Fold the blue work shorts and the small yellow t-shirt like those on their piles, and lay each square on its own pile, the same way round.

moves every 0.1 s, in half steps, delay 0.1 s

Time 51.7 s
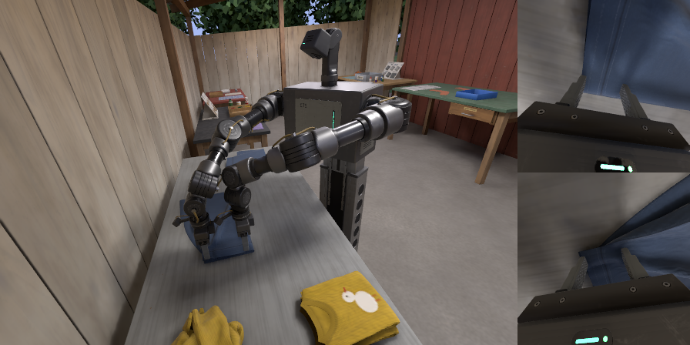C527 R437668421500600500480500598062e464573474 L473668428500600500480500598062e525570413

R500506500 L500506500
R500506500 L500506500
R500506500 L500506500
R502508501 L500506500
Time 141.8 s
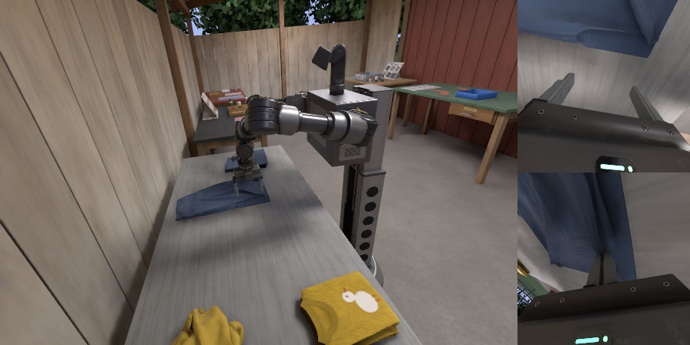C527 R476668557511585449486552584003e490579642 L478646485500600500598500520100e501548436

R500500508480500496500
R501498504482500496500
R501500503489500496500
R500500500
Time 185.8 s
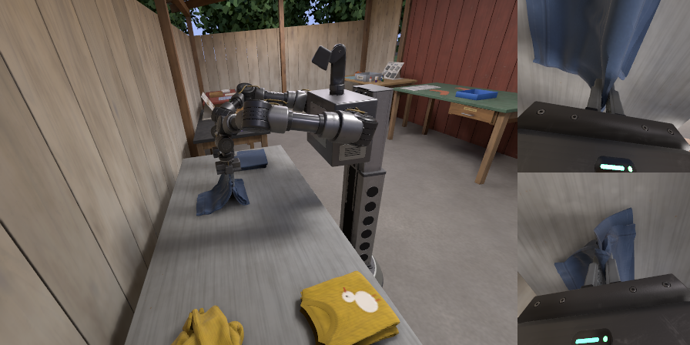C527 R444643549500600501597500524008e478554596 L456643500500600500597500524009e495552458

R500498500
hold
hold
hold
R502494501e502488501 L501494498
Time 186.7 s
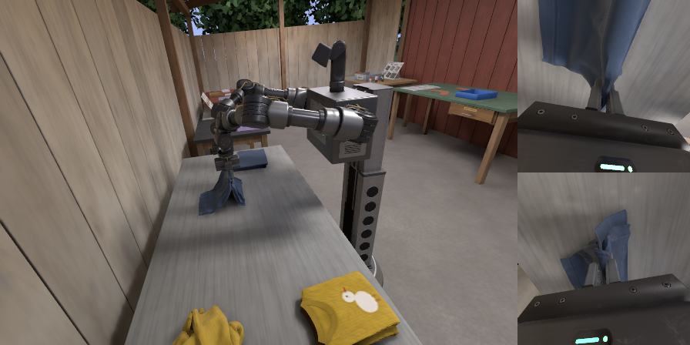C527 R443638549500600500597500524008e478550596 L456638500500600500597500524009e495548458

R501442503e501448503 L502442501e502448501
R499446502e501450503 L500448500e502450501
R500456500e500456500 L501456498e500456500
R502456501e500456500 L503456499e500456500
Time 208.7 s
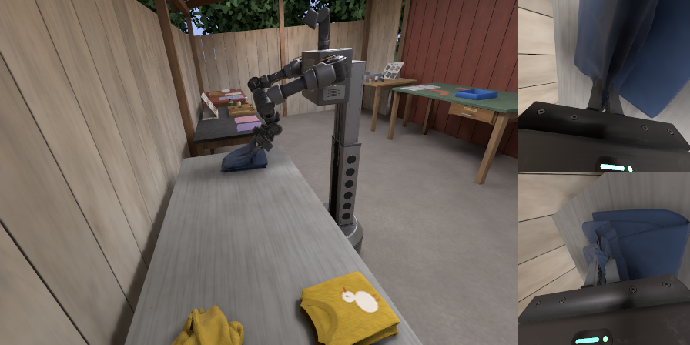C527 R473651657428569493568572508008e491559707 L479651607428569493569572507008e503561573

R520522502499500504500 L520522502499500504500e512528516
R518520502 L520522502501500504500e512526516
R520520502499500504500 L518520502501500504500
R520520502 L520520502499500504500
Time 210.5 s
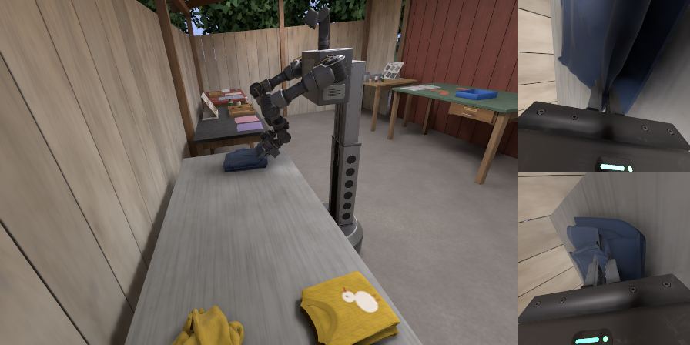C527 R483660658423564492563577507008e494567699 L488660608423563493563577506008e510571587

R508500500 L509500499e498488520
R506498500501500498500 L508498500499500497500e497484522
R506496502 L506498500499500497500e498486518
R506496500 L507498498e498490512
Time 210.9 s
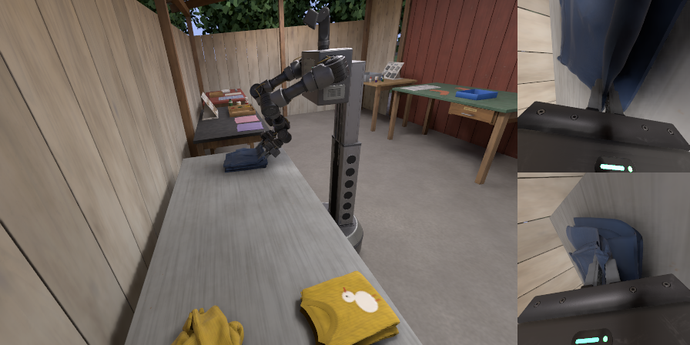C527 R484660658424564493564577507008e495569701 L489660608424564492564577507008e510569590

R504496499500500500506 L506496500501498498510e498494506
R502496501 L504496499501498498506e496492505
R502494501500500500511 L503496499499500497513e498490506
R500492500 L500494500e498488508
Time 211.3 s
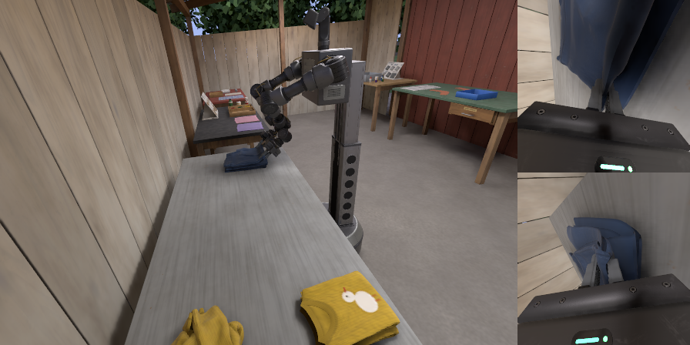C527 R484659658424565493564576507014e495570703 L490659608425565492565576507010e509567592

R500492500500500500507 L498492499500500500514e498488508
R500492500 L498492499
R500492500500500500507 L498492499500500500507
R501492498 L497492501
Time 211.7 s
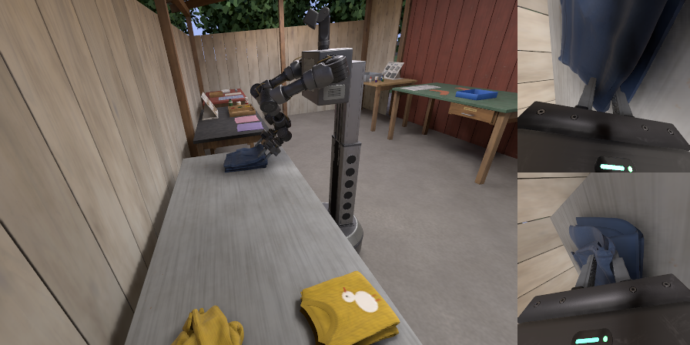C527 R484658659424565493564576507028e495570705 L490658608425566492565575507028e509565593

R501494498500500500507 L498492499500500500507
R500496500 L500494500
R500496500
hold
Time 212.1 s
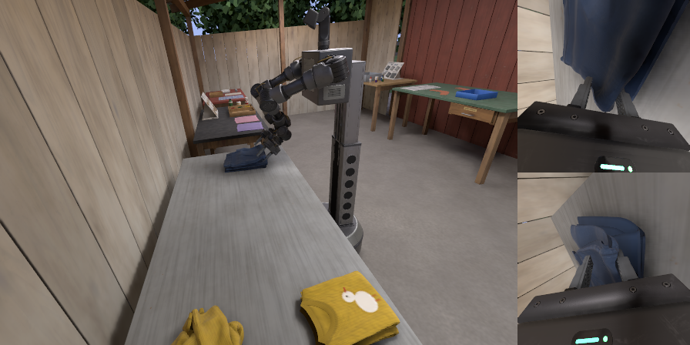C527 R484657658424565493565576507042e496570707 L489657608425566492565575507042e509564593

hold
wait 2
B499500500
B490500500
B475500500
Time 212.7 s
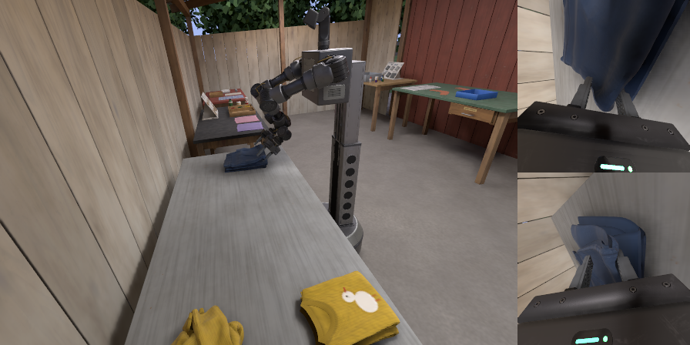C527 R485656658424565493564576507042e496570707 L489657608425566492565575507042e509564593

B461500500
B456500500
B459500499
B472500499
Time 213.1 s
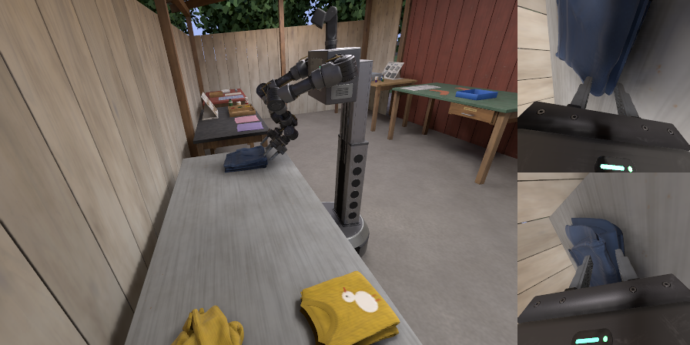C527 R498656659424565493565576507042e510570708 L503657609425566492565575507042e523564594

hold
hold
R488506498 L488506498
hold
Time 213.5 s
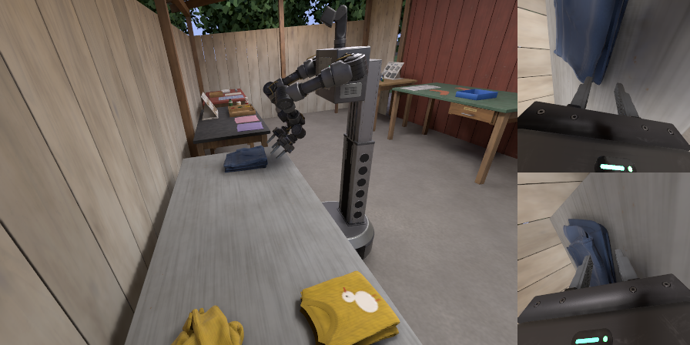C527 R506656661424565493564576507042e517570709 L511656610425566492565575507042e530564595

hold
hold
hold
hold
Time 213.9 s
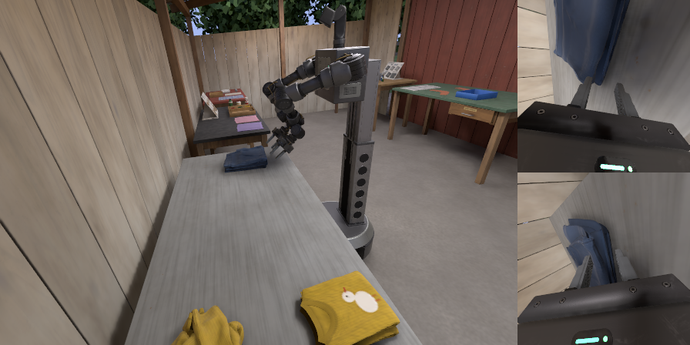C527 R506656660424565493564576507042e517570709 L511656610425566492565576507042e530564595

hold
hold
R502496501500500492503 L503498499500500492504e488488477
R500496500501500484506 L501496498501500484507e476476450
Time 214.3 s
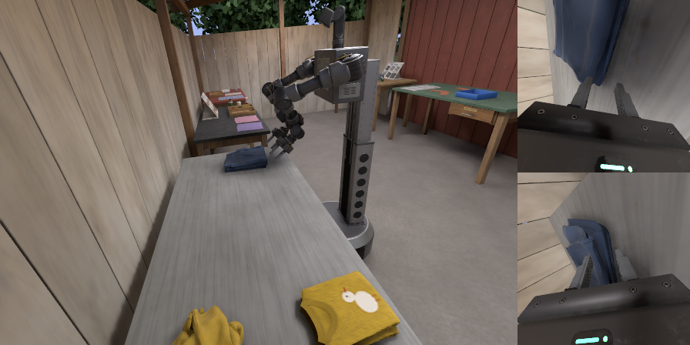C527 R505656660424565493565576507042e517570709 L510657610425566492565575507042e530564595

R492494500502500482500 L492492498502500482500e471474432
R486488498502500482503 L489488496502500482503e474474429
R484482499502500480500 L485482495504500480500e478472424
R481476500502500482504e525526535 L483476495504500480503e481468427
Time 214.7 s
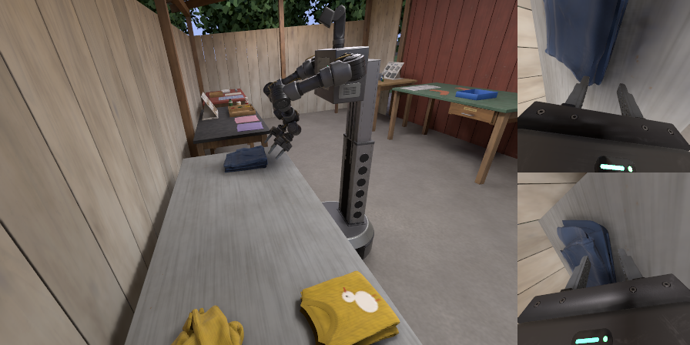C527 R504655660433574494574567507051e520572719 L509655610434575492574567508052e525559583

R477470501502500482500 L479470493502500480500e482460436
R473468500502500482503 L475468494502500482503e484452451
R468466501502500480500 L473466493502500482500
R468466501502500480503e470442488 L473466492502500480503
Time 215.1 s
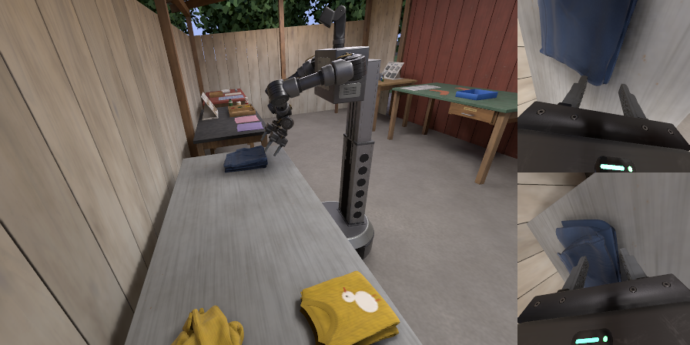C527 R499649660444583494582556508058e522573723 L505649608445583493583555509058e521551570

R466462500502500482500e465426485 L471462493504500480500
R466460500502500482503e469424486 L469462492504500482504
R467460498502500480500e473426487 L469460490502500482500
R467460498502500480503e477430486 L469460490502500480503
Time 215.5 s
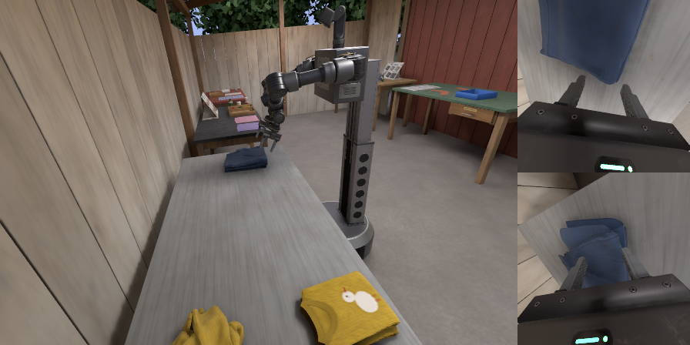C527 R492641660457590496589544509064e515560722 L498642607457590495590543510065e519541562

R468462501502500480500e483442488 L471462493502500480500
R468462501502500482503e486446485 L471462493502500482503
R471464499502500482500e488454484 L475464494504500482500
R473466500502500482504e490456480 L477466493504500482503
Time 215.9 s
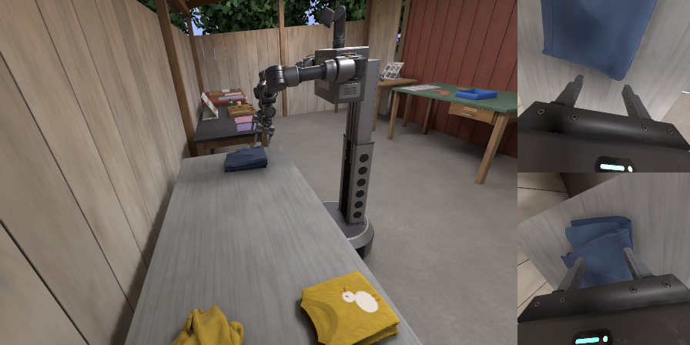C527 R485633660470595497595530510070e511546719 L492633605471596496595529510071e519533557

R477468501502500480500e491462481 L479468493502500482500
R479470500502500480503e492460479 L481472494502500480503
R484478499502500482500e492466472 L485478495502500480500
R487482500502500482503e495468475 L489482496502500482503
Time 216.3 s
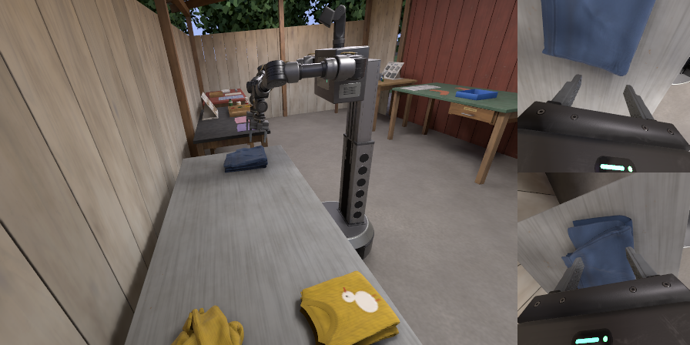C527 R480626660484599498598516510077e509538715 L488627604484599498598516510077e519528556

R492486500502500482500e493472470 L494486498502500482500
R498492499502500482500e493472468 L499492497502500482500
R498494499502500488500
hold
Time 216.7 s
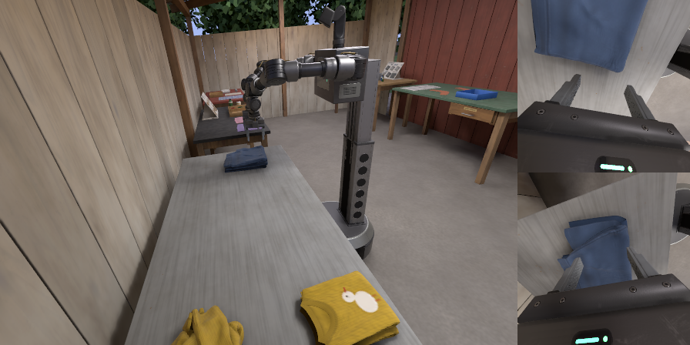C527 R478624660498600500599502510080e508531709 L486623603498600500599502511080e519527559

R501500503 L502500501500500500500
hold
hold
hold
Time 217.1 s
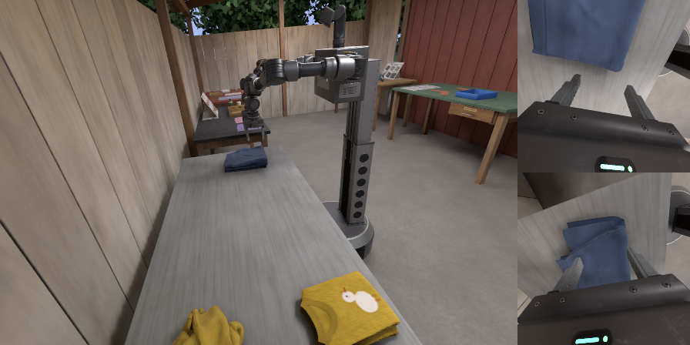C527 R478623660500600500599500510080e508530707 L486623603500600500599500510080e519527559

B500500502
B501500506
B502500513
B502500521
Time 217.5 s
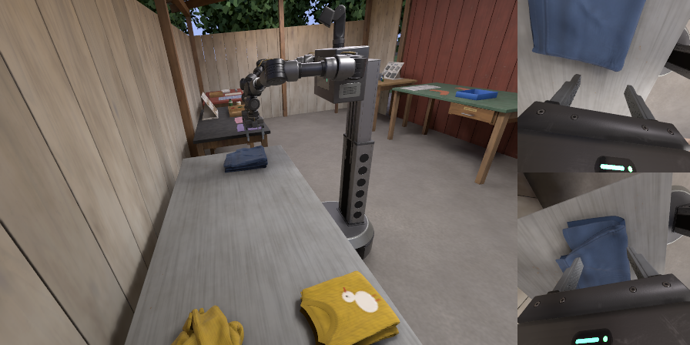C527 R478623659500600500599500511080e507530707 L486623602500600500599500511080e519527559

R499500496 B503500528
B504500534
L501500496 B505500540
B505500547
